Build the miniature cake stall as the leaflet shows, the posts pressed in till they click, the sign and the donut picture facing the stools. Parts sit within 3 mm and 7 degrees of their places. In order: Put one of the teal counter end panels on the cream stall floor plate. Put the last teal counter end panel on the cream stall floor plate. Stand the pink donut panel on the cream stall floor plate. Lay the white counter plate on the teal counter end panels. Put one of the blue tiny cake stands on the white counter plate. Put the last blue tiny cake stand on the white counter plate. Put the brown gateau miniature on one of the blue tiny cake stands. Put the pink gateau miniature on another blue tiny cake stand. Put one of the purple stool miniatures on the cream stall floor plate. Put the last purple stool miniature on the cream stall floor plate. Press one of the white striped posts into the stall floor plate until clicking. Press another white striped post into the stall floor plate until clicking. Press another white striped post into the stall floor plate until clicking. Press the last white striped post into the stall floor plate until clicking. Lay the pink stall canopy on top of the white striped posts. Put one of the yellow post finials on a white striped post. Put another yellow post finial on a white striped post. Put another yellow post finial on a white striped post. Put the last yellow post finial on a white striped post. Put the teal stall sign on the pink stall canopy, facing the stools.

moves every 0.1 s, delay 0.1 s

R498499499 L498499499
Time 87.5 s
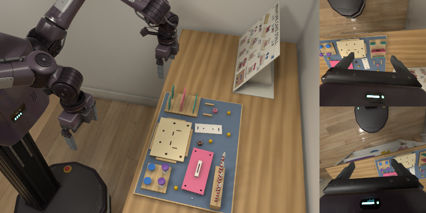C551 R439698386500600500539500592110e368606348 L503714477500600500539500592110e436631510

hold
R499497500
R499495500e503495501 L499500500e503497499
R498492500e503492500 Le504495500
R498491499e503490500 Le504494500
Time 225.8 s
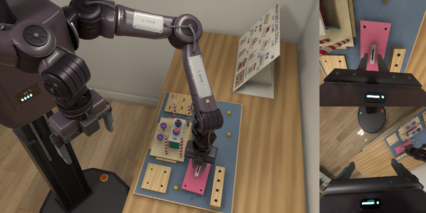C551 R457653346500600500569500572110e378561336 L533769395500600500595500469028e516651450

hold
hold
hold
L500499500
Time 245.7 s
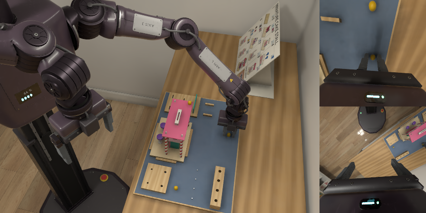C551 R457653346500600500569500572110e377562336 L568776438500600500597500477026e513656455

L499499500500500500500
hold
hold
L498499500
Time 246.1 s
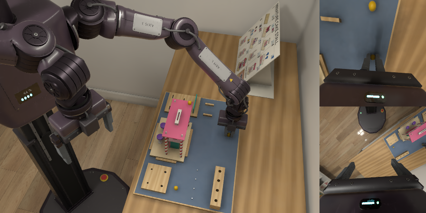C551 R457653346500600500569500572110e378562336 L569776438500600500597500477014e513656455

hold
hold
L498491500
L498483500
L496473499
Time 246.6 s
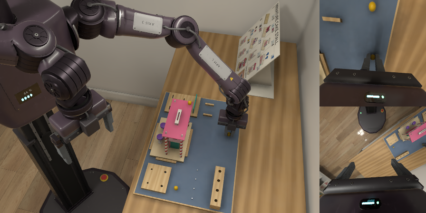C551 R457653346500600500569500572110e378562336 L569774437500600500597500477014e513655456

L492465497
L483461493e500473523
L474462488
L466464484
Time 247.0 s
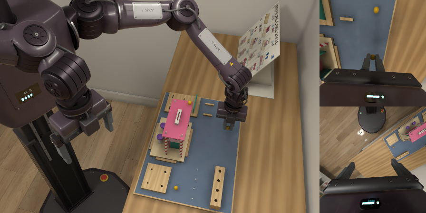C551 R457653346500600500569500572110e377562336 L564759435501600500597499477014e513645466

L462465481
L460466480
L460467480
L459467480
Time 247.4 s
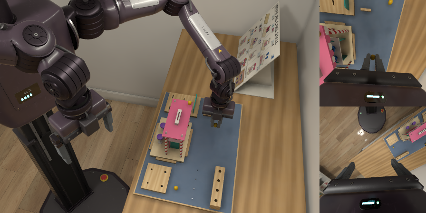C551 R457653346500600500569500572110e378562336 L548744427501600500597499477014e509637478

L459468479
L457473478
L456481478
L460490479
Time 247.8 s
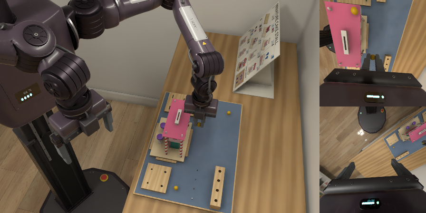C551 R457653346500600500569500572110e378562336 L530732418501600500597499477014e507635482

L465497481
L474503487e507499489
L484505493
L493504497
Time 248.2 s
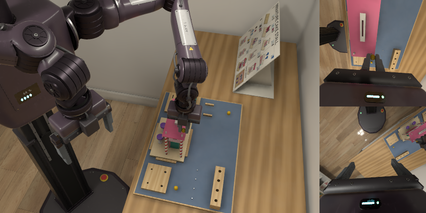C551 R457653346500600500569500572110e378562336 L517732410501600500597499477014e509635478

L497504500
hold
hold
L498499500
hold
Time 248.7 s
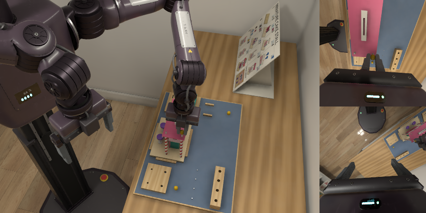C551 R457653346500600500569500572110e378562336 L516733410500600500597500477014e509635478

hold
L499501500
L499503500
L499503500
L498503500
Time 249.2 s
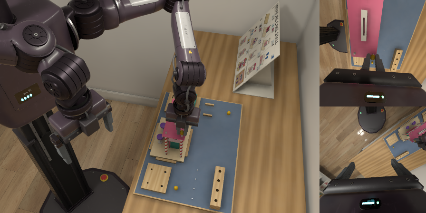C551 R457653346500600500569500572110e378562336 L516734411500600500597500477014e510635478

L498503500
L499503500
L499501500
hold
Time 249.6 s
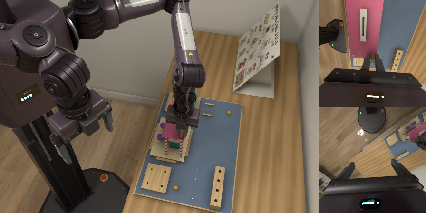C551 R457653346500600500569500572110e378562336 L516736410500600500597500477014e510636477

hold
L498501500
L498503500
L499504500
L499503500500500500512
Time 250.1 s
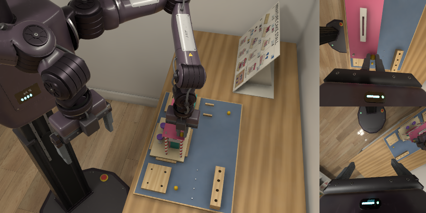C551 R457653346500600500569500572110e378562336 L516737410500600500597500477014e510636477

hold
L498499500
hold
hold
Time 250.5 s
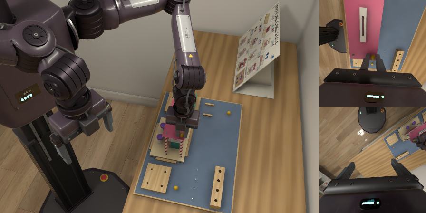C551 R457653346500600500569500572110e378562336 L516737410500600500597500477026e510636477

hold
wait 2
L499493500
L499487500
L498484500
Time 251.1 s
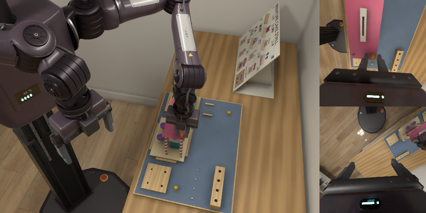C551 R457653346500600500569500572110e378562336 L516735410500600500597500477026e510636477

L497485499
L497487494
L497491488
L495496478
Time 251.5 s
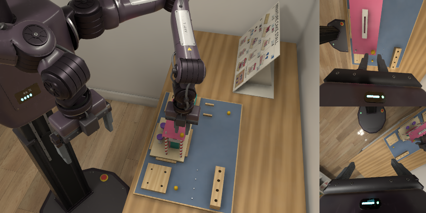C551 R457653346500600500569500572110e378562336 L516730409500600500597500477026e510635478

L493502468
L492513462
L492523459
L491529460e510512452
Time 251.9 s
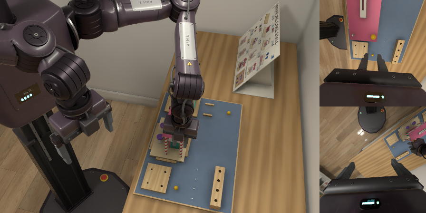C551 R457653346500600500569500572110e378562336 L513735392500600500597500477026e516638460

L491532463
L493533470
L494534478
L497534488
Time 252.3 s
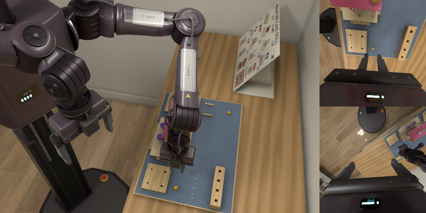C551 R457653346500600500569500572110e378562336 L510750378500600500597500477026e517646443

L498534495
L499534499
L499532500
L499524500
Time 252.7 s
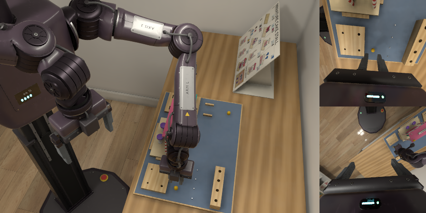C551 R457653346500600500569500572110e378562336 L510764377500600500597500477026e516652439

L499515501
L498506501
hold
hold
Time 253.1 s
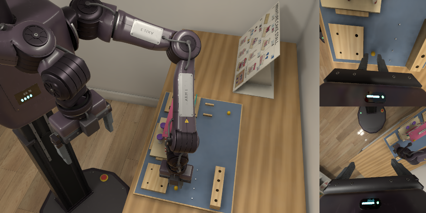C551 R457653346500600500569500572110e378562336 L510770377500600500597500477026e514656437

hold
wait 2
L500499499
hold
hold
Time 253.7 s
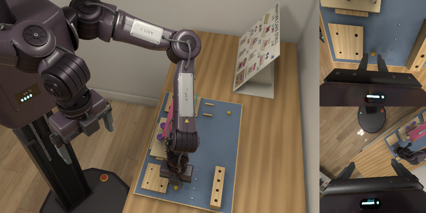C551 R457653346500600500569500572110e378562336 L510770377500600500597500477026e514656437

hold
L499508500e499501493
L499516500
L498515500
L498511501
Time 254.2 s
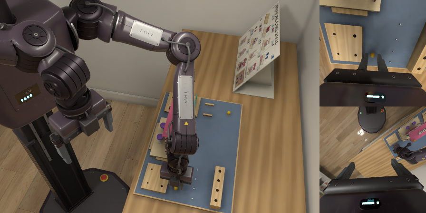C551 R457653346500600500569500572110e378562336 L511773377500600500597500477026e514657435

hold
L499501500
hold
L498499500500500500474
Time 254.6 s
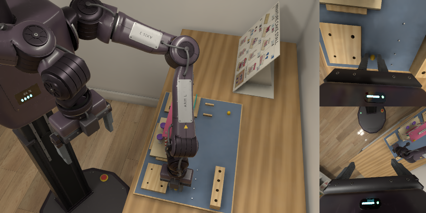C551 R457653346500600500569500572110e378562336 L511777377500600500597500477026e513658434

hold
hold
hold
hold
hold
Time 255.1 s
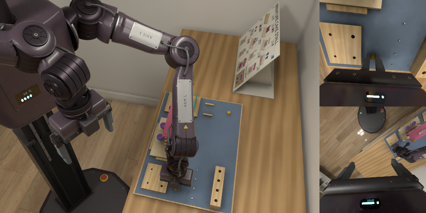C551 R457653346500600500569500572110e378562336 L510777377500600500597500477014e513658434

hold
hold
L499493500
L499485500
L499474500
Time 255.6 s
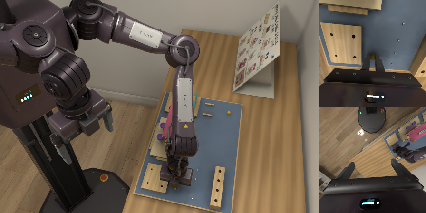C551 R457653346500600500569500572110e378562336 L510775377500600500597500477013e513658434

L498467501
L499464500
L499464501
L497463506
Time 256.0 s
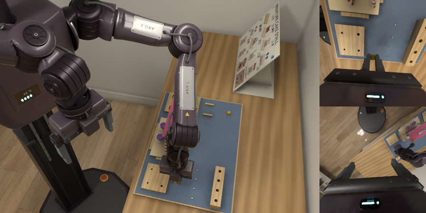C551 R457653346500600500569500572110e378562336 L511761377500600500597500477013e516652439

L496463511e504481515
L494464521e503479523
L491465531
L489467537
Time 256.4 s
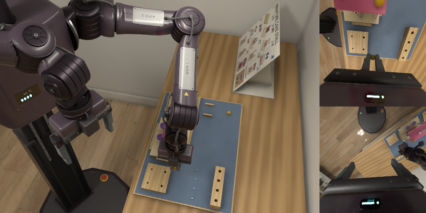C551 R457653346500600500569500572110e378562336 L509745384500600500597500477013e517643448

L489469540
L489476542
L489483541
L490491537
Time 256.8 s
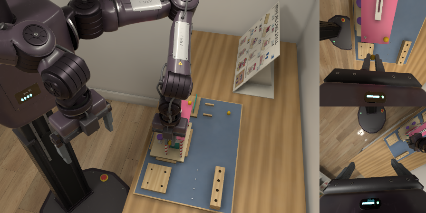C551 R457653346500600500569500572110e378562336 L505733402500600500597500477013e514637467

L492497531
L494502521
L496504511
L497504504
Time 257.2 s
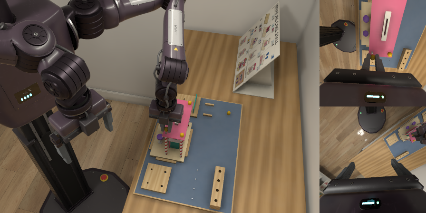C551 R457653346500600500569500572110e378562336 L502732413500600500597500477013e508636481

L498503501
L499501500
hold
hold
L498501500
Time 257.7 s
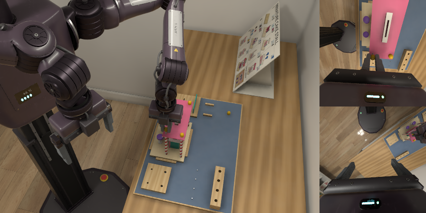C551 R457653346500600500569500572110e378562336 L502733414500600500597500477013e507636481

L498503500
L499503500
L499503499
L498503500
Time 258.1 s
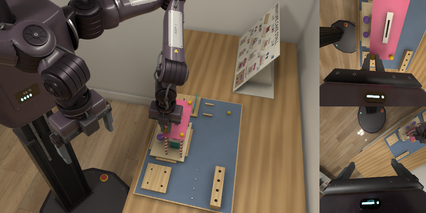C551 R457653346500600500569500572110e378562336 L502735414500600500597500477013e508636481

L498503500
hold
hold
hold
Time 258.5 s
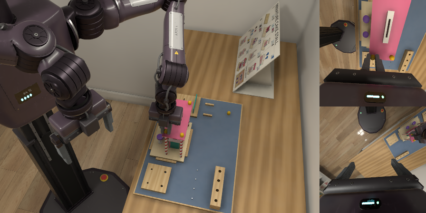C551 R457653346500600500569500572110e378562336 L502736414500600500597500477013e508637481

L499501500
L499504500
L499504500
L499502500500500500512
hold
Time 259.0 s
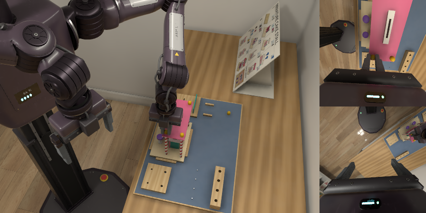C551 R457653346500600500569500572110e378562336 L502737414500600500597500477013e508637480

L498500500
hold
hold
hold
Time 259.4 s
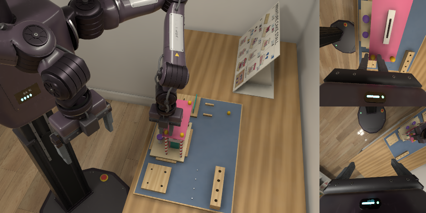C551 R457653346500600500569500572110e378562336 L502738414500600500597500477025e508637480

L498492500
L498485500
L499483500
L500484502
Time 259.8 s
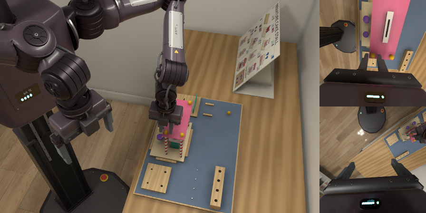C551 R457653346500600500569500572110e378562336 L502734414500600500597500477025e508636481

L505487505501502500500
L512491510502503499500
L523496518503505499500
L531499525504507499500
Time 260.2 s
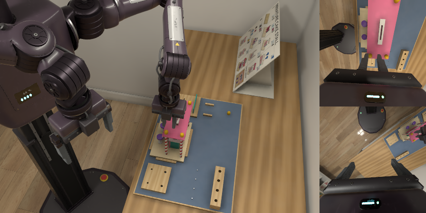C551 R457653346500600500569500572110e378562336 L506729417501600502596500473025e506635484

L536500529504508498500
L538500531504508498500
L539501531505508498500
L539503531505509498500
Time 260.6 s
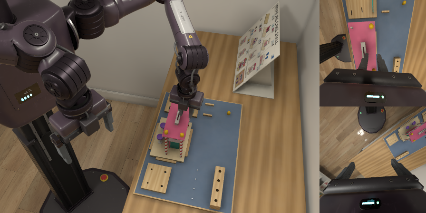C551 R457653346500600500569500572110e378562336 L525730432504600509592500461025e501634490

L539506531505509497500
L540509531505508497500
L539516530504508497500
L537523529504509497500
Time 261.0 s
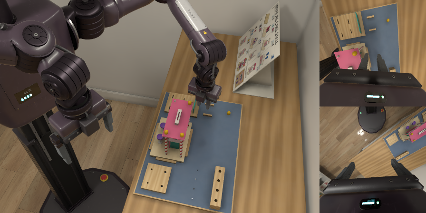C551 R457653346500600500569500572110e378562336 L541733444507599514587501450025e501634491

L537527528504508497500
L537528527504508496500e512505486
L537529528503508496500e511505484
L536528527503508496500e512507482
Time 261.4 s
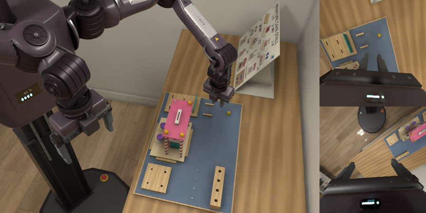C551 R457653346500600500569500572110e378562336 L558746456513597519580501440025e504636487

L532530525503507496500
L529530520502507496500
L519531514502505498500
L509530507
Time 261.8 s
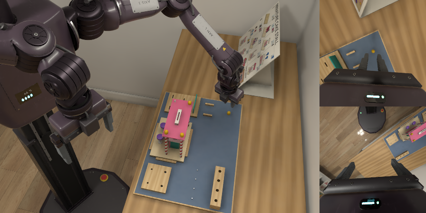C551 R457653346500600500569500572110e377562336 L573761467519596521573501431025e510642476

L502523501500501499500
L499515500
L498506500
L498501500500500499500
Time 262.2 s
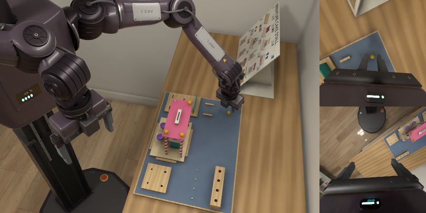C551 R457653346500600500569500572110e377562336 L574769468520596521572500431025e511647471

hold
hold
L498507500
L497514500
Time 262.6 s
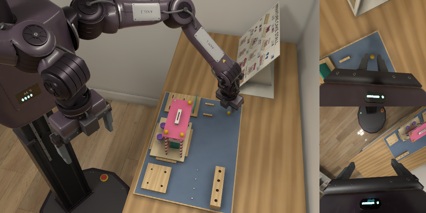C551 R457653346500600500569500572110e377562336 L574770468521596521572500431025e511647471

L497514499
L498510499
L499505500
hold
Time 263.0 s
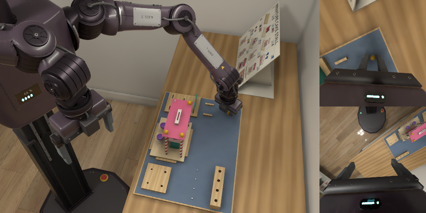C551 R457653346500600500569500572110e377562336 L573776468520596521572500431025e511651468

hold
L498498500500500500475
hold
hold
hold
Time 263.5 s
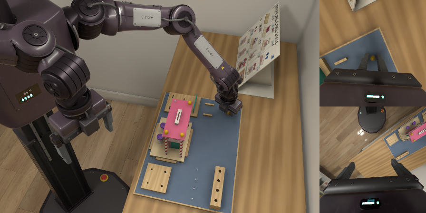C551 R457653346500600500569500572110e377562336 L573776468520596521572500431023e511652467

hold
hold
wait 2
L498493500
L498485500
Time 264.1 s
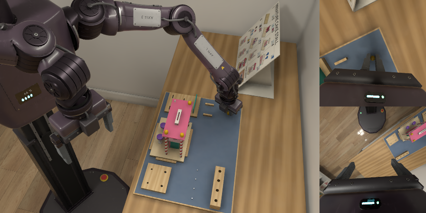C551 R457653346500600500569500572110e377562336 L573775468520596521572500431014e511651468

L497475500
L494468500
L485465501
L474465501
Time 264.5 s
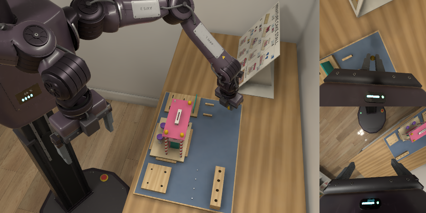C551 R457653346500600500569500572110e377562336 L572764468521596521572500431014e510645474

L465466500
L459467499
L457469498
L457469496
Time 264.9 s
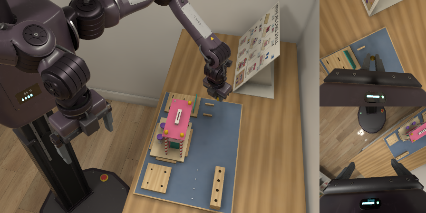C551 R457653346500600500569500572110e377562336 L557750468521595521572499431014e501636490

L457469494
L456470492
L455472490
L455476488
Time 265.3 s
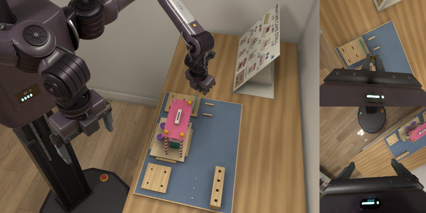C551 R457653346500600500569500572110e378562336 L538737465521595521572499431014e489632502

L456484485
L456492483e497502502
L461497483
L469499484
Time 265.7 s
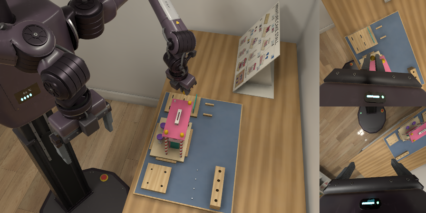C551 R457653346500600500569500572110e378562336 L520731458521595521572499431014e484631506

L478502489
L487503493
L493504497
L497503500
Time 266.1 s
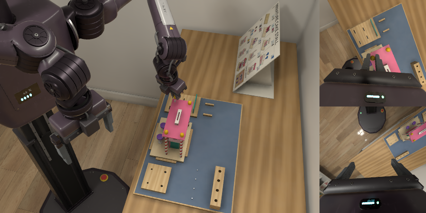C551 R457653346500600500569500572110e378562336 L512732453520596521572500431014e487631503

hold
hold
hold
L499501499
L499503499
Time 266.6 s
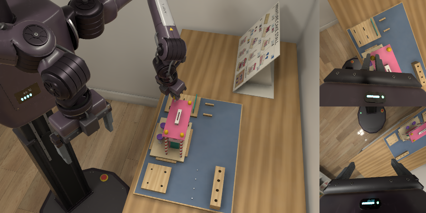C551 R457653346500600500569500572110e378562336 L512732454520596521572500431014e487631503

L499504500
L498503500
L498503500
L498503500
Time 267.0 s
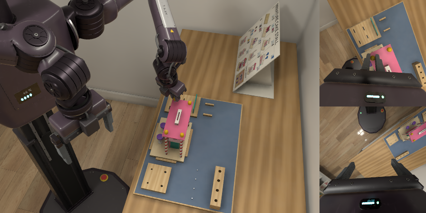C551 R457653346500600500569500572110e378562336 L512734454520596521572500431014e488631502

hold
hold
hold
L499501500
L499503500
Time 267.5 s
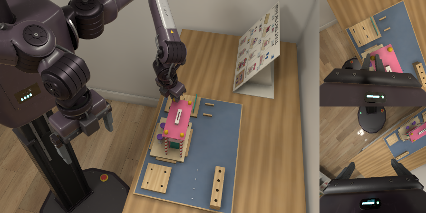C551 R457653346500600500569500572110e378562336 L512735454520596521572500431014e489631502

L499503500
L498502500500500500512
L498501500
hold
